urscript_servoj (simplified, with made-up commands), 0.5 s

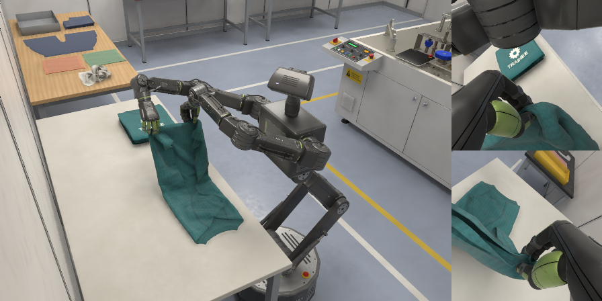R joints 105 36 -81 41 -58 104 106, 561 -284 305, 0 1 -100, 0 100 1, 0, tips 17 40 124, 21 57 126, 6 53 126, -13 47 121, -28 49 110. L joints 111 -18 -80 58 112 -67 -11, 370 -281 306, -1 2 -100, 0 100 2, 0, tips 16 -43 122, 21 -57 127, 3 -54 125, -13 -47 122, -28 -49 109. Torso joints 368. Base. Camera 984 1186 1274, -39 -72 -58, -89 46 2
right: servoj([1.8336, 0.6247, -1.4103, 0.7123, -1.0037, 1.8085, 1.8571])
right: rq_move(254)
right: set_thumb([0.017, 0.040, 0.124])
right: set_index([0.021, 0.057, 0.126])
right: set_middle([0.006, 0.053, 0.126])
right: set_ring([-0.013, 0.047, 0.121])
right: set_little([-0.028, 0.049, 0.110])
left: servoj([1.9312, -0.3203, -1.3923, 1.0126, 1.9496, -1.1769, -0.1843])
left: rq_move(255)
left: set_thumb([0.016, -0.043, 0.122])
left: set_index([0.021, -0.057, 0.127])
left: set_middle([0.003, -0.054, 0.125])
left: set_ring([-0.013, -0.047, 0.122])
left: set_little([-0.028, -0.049, 0.109])
set_torso([0.368])
set_base([0.000, 0.000, 0.0000])

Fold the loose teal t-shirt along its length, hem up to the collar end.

right: servoj([1.7861, 0.6637, -1.4122, 0.7873, -1.0047, 1.7553, 1.8579])
right: rq_move(255)
right: set_thumb([0.021, 0.077, 0.102])
right: set_index([0.020, 0.032, 0.114])
right: set_middle([0.005, 0.041, 0.119])
right: set_little([-0.028, 0.050, 0.109])
left: servoj([1.9440, -0.2939, -1.5049, 1.0757, 2.0225, -1.0725, -0.1866])
left: set_thumb([0.021, -0.077, 0.102])
left: set_index([0.019, -0.030, 0.114])
left: set_middle([0.005, -0.042, 0.119])
left: set_ring([-0.013, -0.047, 0.121])
